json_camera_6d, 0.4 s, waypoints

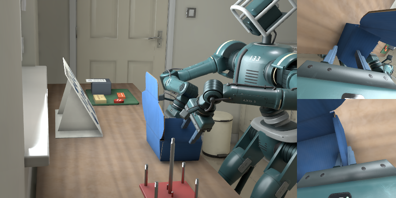R 61 148 1668, -48 87 11, -23 -25 94, 9. L 139 117 1412, -30 67 68, -35 -74 57, 56. Base. Camera 1376, 4 -97 -25
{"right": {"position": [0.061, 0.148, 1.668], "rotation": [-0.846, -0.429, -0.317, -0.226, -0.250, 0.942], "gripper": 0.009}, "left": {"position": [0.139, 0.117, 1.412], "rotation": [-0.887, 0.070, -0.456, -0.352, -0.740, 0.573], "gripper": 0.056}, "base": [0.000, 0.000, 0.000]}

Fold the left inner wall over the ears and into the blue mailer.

{"right": {"position": [0.061, 0.148, 1.668], "rotation": [-0.843, -0.430, -0.323, -0.229, -0.255, 0.939], "gripper": 0.000}, "left": {"position": [0.123, 0.127, 1.457], "rotation": [-0.943, -0.035, -0.330, -0.255, -0.560, 0.788], "gripper": 0.070}, "base": [0.000, 0.000, 0.000]}
